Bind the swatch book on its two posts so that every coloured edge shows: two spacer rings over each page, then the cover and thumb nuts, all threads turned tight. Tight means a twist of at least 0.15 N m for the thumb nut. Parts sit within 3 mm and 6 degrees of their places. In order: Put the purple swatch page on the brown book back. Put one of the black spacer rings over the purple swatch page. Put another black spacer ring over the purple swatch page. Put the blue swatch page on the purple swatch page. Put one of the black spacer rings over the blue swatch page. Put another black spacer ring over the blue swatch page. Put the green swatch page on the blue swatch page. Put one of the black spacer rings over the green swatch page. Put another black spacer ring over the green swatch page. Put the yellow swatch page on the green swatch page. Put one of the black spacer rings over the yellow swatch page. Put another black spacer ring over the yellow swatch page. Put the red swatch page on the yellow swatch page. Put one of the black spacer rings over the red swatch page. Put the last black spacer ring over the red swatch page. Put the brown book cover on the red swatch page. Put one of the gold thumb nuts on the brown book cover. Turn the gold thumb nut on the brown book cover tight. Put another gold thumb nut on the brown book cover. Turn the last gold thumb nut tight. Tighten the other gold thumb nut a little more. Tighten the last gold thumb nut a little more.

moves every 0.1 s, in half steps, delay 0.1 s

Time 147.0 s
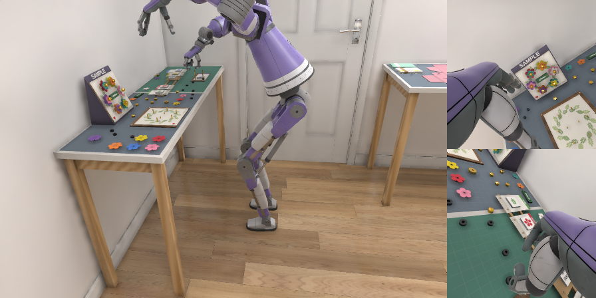C529 R450615708497600499409497458013t518527606i517567608m507543574r490540566e531549763 L436541571500600500599500484096t515512623i521394624m504394625r487393622e510518517

R478508425500540502500
R490510423500538500500
R498508423500538502500
R508508422500538502500
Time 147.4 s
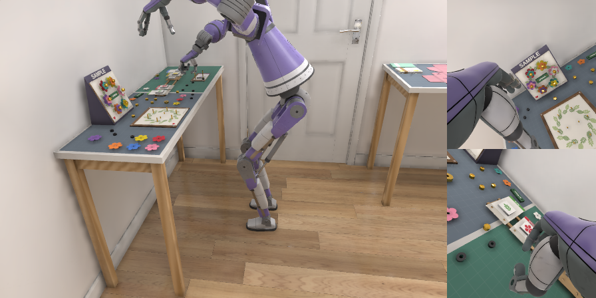C529 R445617692497600500401497485013t518527606i517567608m507543574r490540566e513556758 L436541571500600500599500484096t515512623i521394624m504394625r487393622e510518517

R516508425500538500500e412546441
R522512426500538500500e413548431
R524516426502538500500
R525526430502538500500
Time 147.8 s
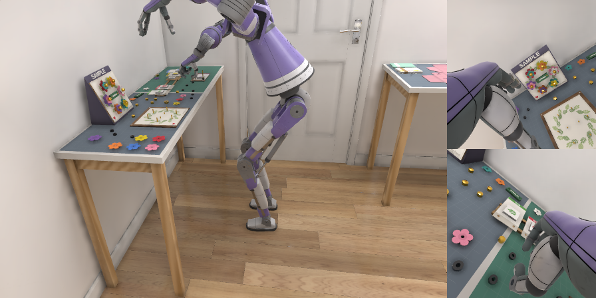C529 R448619676495600500401495513013t518527606i517567608m507543574r490540566e495566746 L436541571500600500599500484096t515512623i521394624m504394625r487393622e510518517

R521534436502538500500
R517544451500532500500
R511550469500520500500e487542448
R505540486500510500500
